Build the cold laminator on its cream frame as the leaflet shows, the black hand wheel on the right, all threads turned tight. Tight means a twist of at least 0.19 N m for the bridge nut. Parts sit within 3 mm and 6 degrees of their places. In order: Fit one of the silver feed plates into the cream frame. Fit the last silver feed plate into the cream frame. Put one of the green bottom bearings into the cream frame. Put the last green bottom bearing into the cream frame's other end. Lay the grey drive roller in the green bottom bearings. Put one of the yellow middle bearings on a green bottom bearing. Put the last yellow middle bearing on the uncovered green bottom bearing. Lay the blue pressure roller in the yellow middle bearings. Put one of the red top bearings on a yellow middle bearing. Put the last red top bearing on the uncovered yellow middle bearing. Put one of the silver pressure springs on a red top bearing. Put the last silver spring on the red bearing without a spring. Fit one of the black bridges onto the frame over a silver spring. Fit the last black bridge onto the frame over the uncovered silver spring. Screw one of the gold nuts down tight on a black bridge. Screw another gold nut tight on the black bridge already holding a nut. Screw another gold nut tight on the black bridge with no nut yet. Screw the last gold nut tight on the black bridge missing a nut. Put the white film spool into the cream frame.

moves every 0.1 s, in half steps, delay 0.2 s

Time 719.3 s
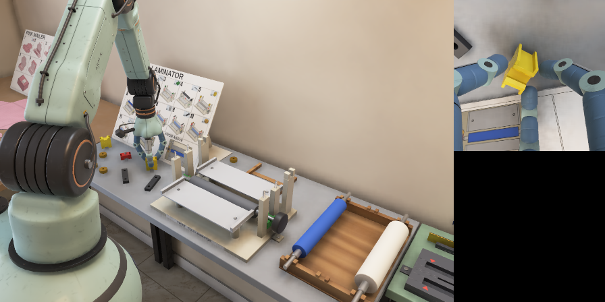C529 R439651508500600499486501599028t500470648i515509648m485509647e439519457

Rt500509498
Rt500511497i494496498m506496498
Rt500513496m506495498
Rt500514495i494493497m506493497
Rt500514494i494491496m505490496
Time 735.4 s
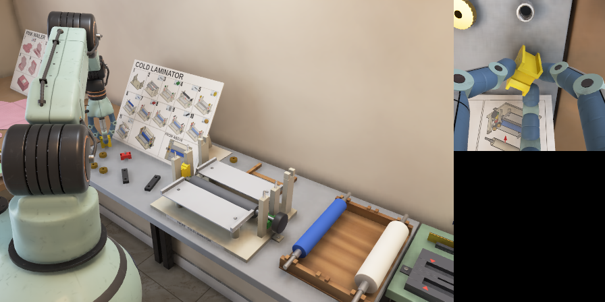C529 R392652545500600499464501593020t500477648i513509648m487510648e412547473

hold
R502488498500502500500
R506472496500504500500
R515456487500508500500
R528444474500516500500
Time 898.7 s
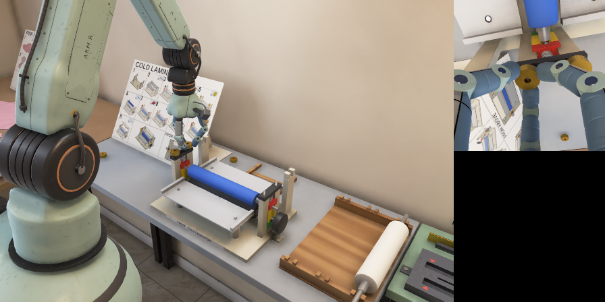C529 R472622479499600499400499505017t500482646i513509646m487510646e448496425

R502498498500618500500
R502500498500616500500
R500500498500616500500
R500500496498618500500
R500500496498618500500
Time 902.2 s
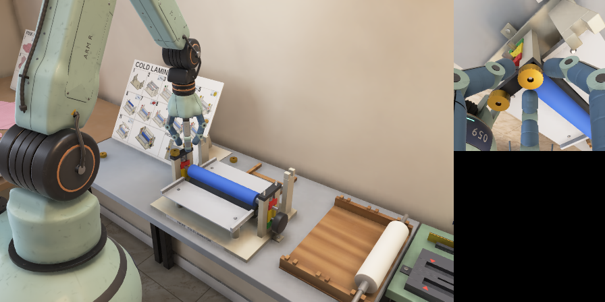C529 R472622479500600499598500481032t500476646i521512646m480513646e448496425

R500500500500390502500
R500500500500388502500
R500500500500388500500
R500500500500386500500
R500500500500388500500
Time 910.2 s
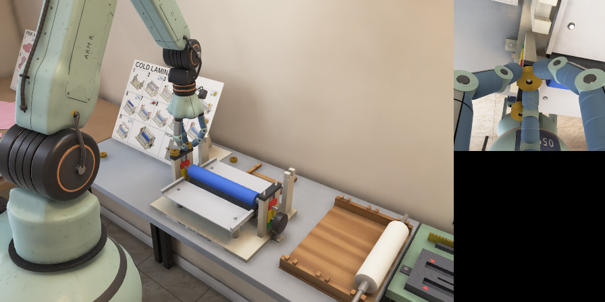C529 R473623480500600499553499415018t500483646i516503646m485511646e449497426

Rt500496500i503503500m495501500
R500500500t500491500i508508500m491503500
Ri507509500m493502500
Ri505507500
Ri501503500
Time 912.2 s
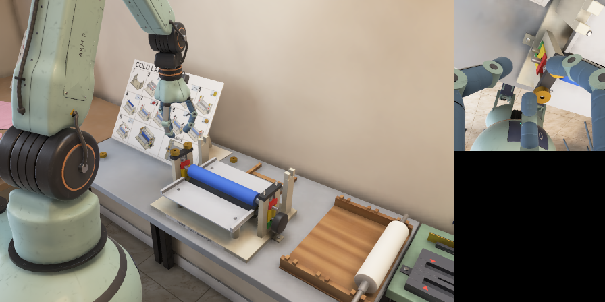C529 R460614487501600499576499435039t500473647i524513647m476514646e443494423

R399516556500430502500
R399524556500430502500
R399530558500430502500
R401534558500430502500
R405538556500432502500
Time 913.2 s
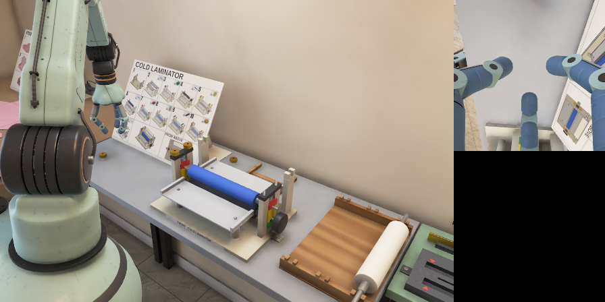C529 R407631517501600499583500556039t500473647i524513647m476514646e422513453

R452560529502466502500
R469556520500478500500
R487542509500490500500
R496530502
R502514500502500502500
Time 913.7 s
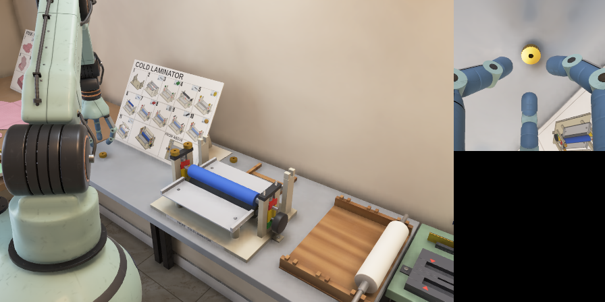C529 R395646524501600499563501577039t500473647i524513647m476514646e415526462

hold
hold
hold
R500510500
R500520500
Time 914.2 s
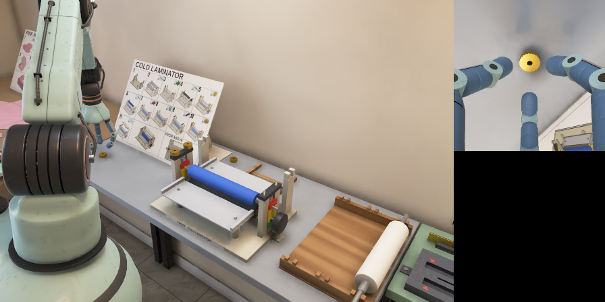C529 R395647524500600499563500577039t500473647i524513647m476514646e415527463

R500530500
R502534500
R502530500
R500522500
hold
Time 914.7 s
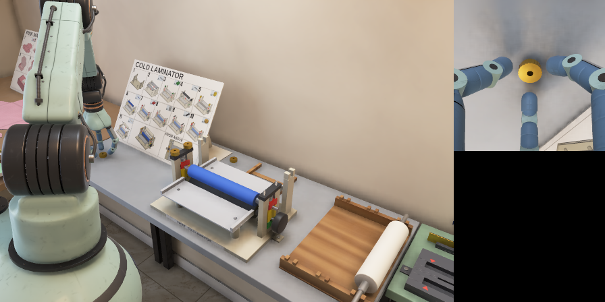C529 R395655524500600499563501577039t500473647i524513647m476514646e414531466

hold
R500500500
hold
Rt500506500i495498500m503498501
hold
Rt500506499i495497499m504498500
Rt500506500i495497500m505497500
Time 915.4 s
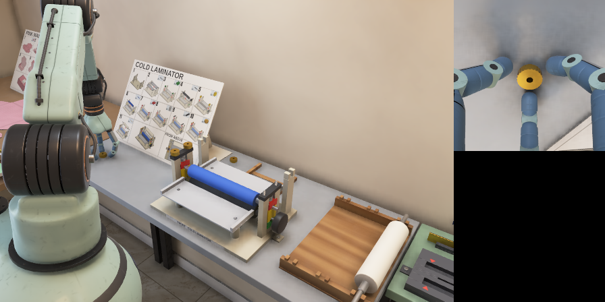C529 R395656524500600499563500577034t500476647i522513647m477513647e414532466

Rt500505500i495497500m505497500
Rt500505500i496498500m505497500
Ri495497500m505497500
Rt500502499i497498499m503499499
Rt500505497i493496496m506496496
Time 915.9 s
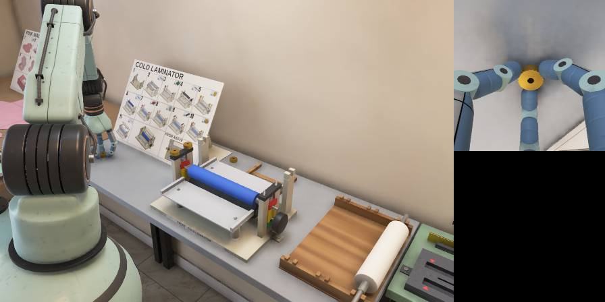C529 R395656524500600499563500577021t500483647i516510648m483510647e414532466

Rt500509496i489494494m510494494
Rt500509496i488493493m511494494
hold
hold
R502486500i489493494
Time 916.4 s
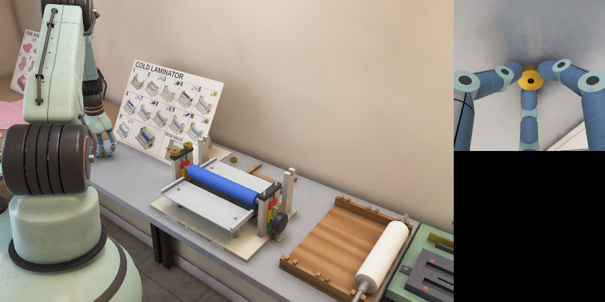C529 R395656524500600499563500577018t500484646i515509647m484509646e414532466

R502472498500498500500
R508452494500496500500
R517436487500492500500
R534424472500482500500
R552420459498472500500
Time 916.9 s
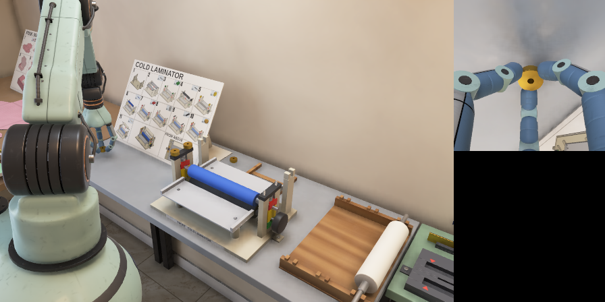C529 R397647523500600500561500579018t500484646i515509647m484509646e416525462

R569422448498466498500
R576432439500460498500
R584440433500456500500
R588450430498454500500
R592458428498452498500
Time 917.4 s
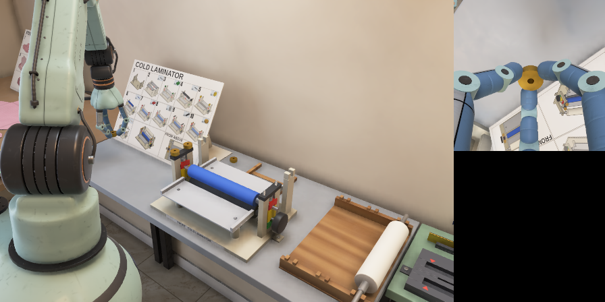C529 R415627508500600500531500595018t500484646i515509647m484509646e427506445

R592464428498452498500
R595468424498450498500
R595472424498450500500
R596476426498450500500
R596478426498450498500
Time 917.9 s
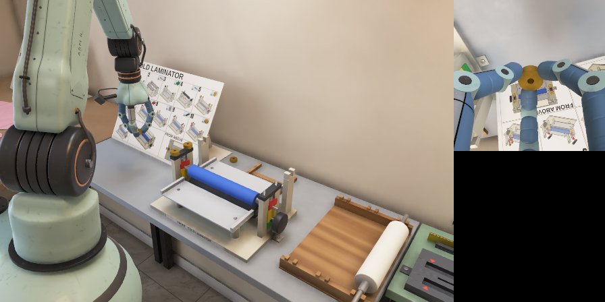C529 R440617488499600500486500599018t500484646i515509647m484509646e437494425

R595482424498450498500
R595486424500450498500i489492494m511496495
R599488422500448498500
R599490422498448498500
R599492424498450498500
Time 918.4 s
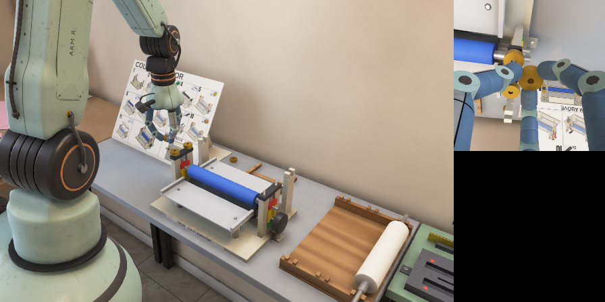C529 R469612465499600500438499578018t500484646i516508647m484509646e441489410

R597494424498450498500
R599496422498448498500
R599498422500448498500
R599502422500450498500
R597506424498450496500
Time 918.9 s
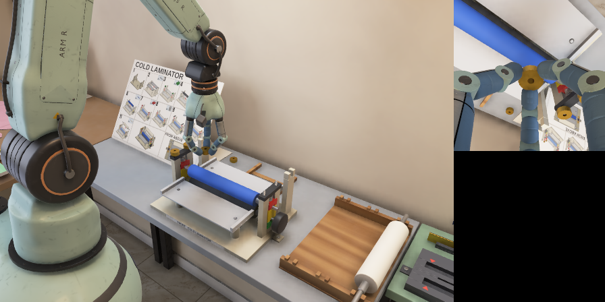C529 R492611447498600500411498545018t500484646i516508647m484509646e445489405

R594510428498452496500
R586512433498456498500
R574516441498462498500
R559520454498470498500
R538520472500480498500t500509496i488494494m510494496
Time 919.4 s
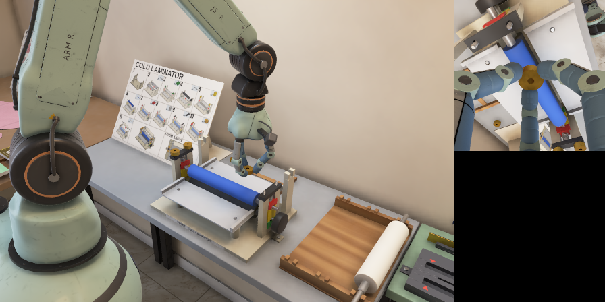C529 R515614428499600500400499505018t500484646i516508647m485509646e457492405

R519518485500490498500
R508510494
hold
R502500500
hold
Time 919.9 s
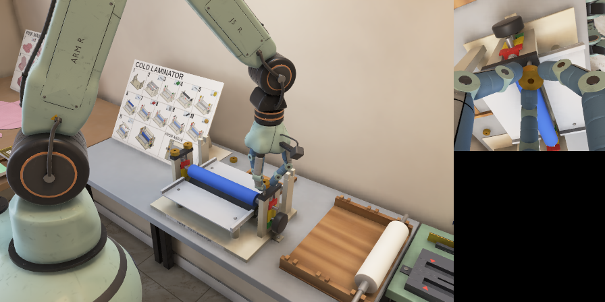C529 R521617424500600500400500495018t500484646i515509647m484509647e462494405

hold
R500504500
R500508502
R500510502
R500510500
R500510500
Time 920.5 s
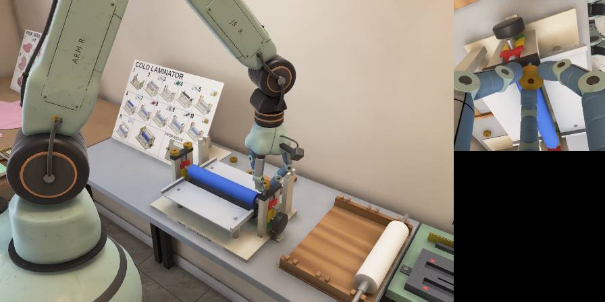C529 R521619424500600500400500495018t500484646i515509647m484509647e463494406

R500508500
R500508500
R500508500
R498508500
R498506500i489492494m511495494
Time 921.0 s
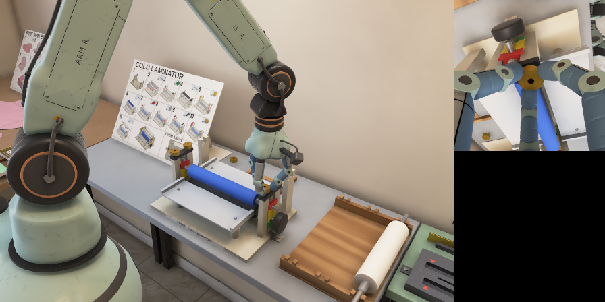C529 R521621424500600500400500495018t500484646i515509647m484509647e464495406

R500504500
hold
R500500500
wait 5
R500500498500548502500
R500500498500598502500
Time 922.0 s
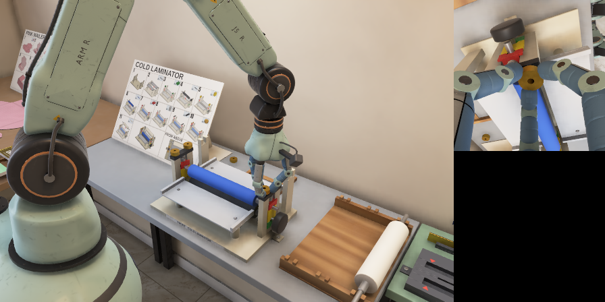C529 R521622424500600500400500495018t500484646i516509647m484509646e465495406

R500500500500618500500
R498500500500620500500
R498500500500618500500
R500500500500618500500i487494494m509495496
R500500500500618500500
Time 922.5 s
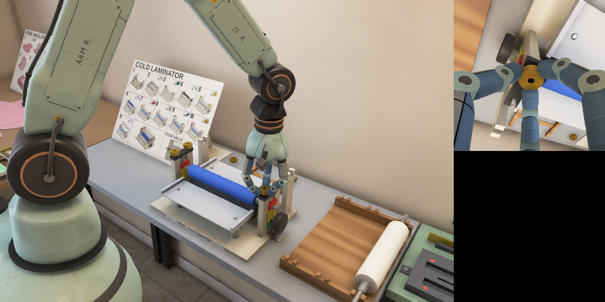C529 R521622424499600500455500589018t500484646i516508647m485510646e465495406

R500500502500618500500
R500500502500618500500
R500500502500620500500
R500500502500618500500
R502500502500620500500
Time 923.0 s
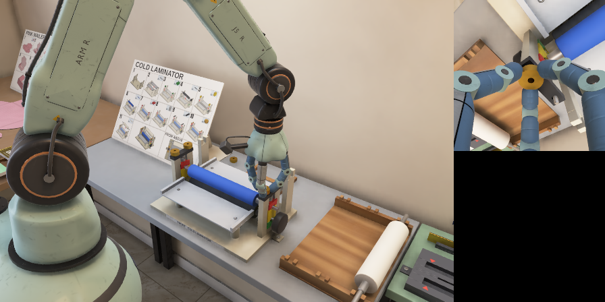C529 R521622424499600499550501586018t500484646i516508647m485509646e465495406

R502500502500620500500
R502500500500618498500
R502500500500618498500t501509496i487495494m508494496
R502500500500620500500
R502500500500620500500
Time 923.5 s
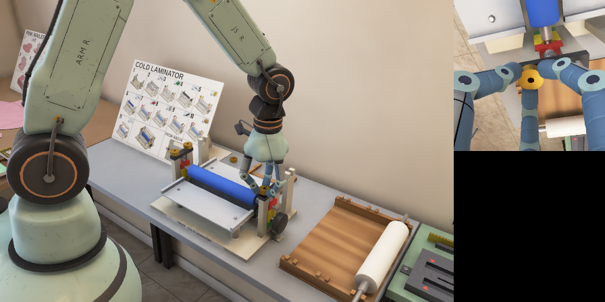C529 R520622424499600499600501492018t500484647i516508647m485509646e464495406

R502500498500618500500
R502500498500618498500
R502500498500618498500
R502498498500620500500
R502500496500620500500
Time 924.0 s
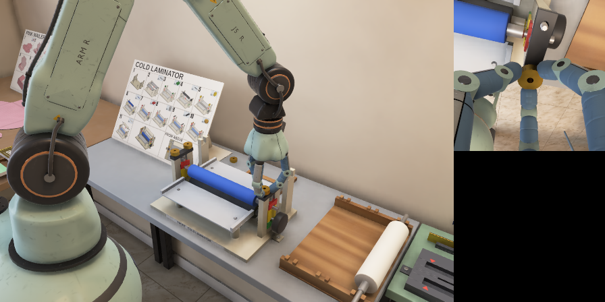C529 R521622425499600500525500403019t500483647i516508647m484508646e464495406

R500500496500618500500
R500498496500618500500
R500500496498618500500
R498500498498610500500
R498498498500568500500
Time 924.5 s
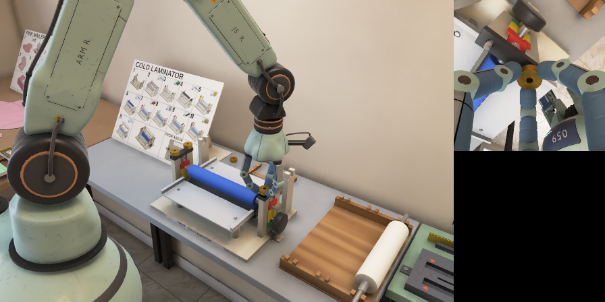C529 R521622424499600500432499427019t500483647i515508646m484508646e465495406

R498498498500524500500
R498500498
Rt501510496i488494494m509497496
Rt501508497i491495496m507498497
R498500498500494500500t500503499i497498499m502499499
R498500498500482500500t500499500i501501500m499500500
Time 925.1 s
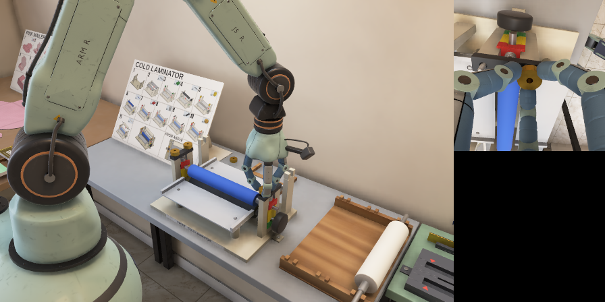C529 R521622424500600500413500451019t500483647i515508646m484508647e464495406

R498500498500442502500t500497500i503502500m497501500
R498500498500402502500t500495500i504503500m496503500
R500500500500384500500t500494499i505503500m496505500
R500500500500382500500m498503500
R500500500500382500500t500498500i502501500
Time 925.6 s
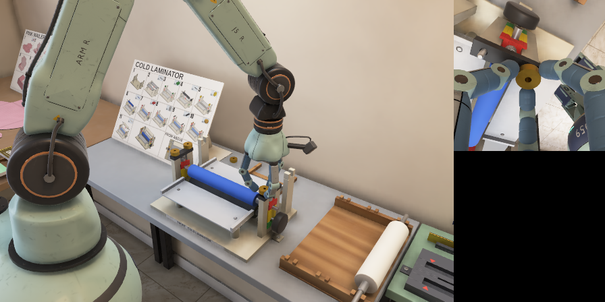C529 R520622424499600500449499414027t500478647i519511647m480509647e464495406

R500500500500382500500
R500500500500382500500t500501500
R500500500500382500500
R500500500500382500500
R500500500500382500500
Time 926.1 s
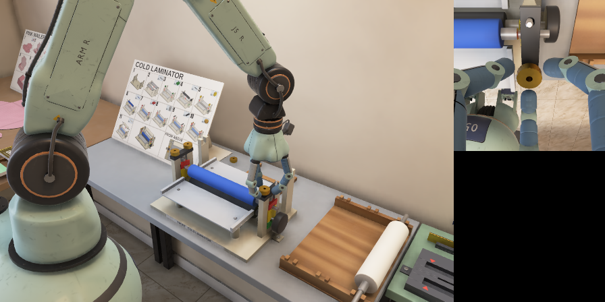C529 R520622424499600499564500423033t500476647i521512647m479512647e464495406

R500500500500384502500
R500500500500382502500
R500500500500382500500
R500500500500382500500
R500500500500380500500
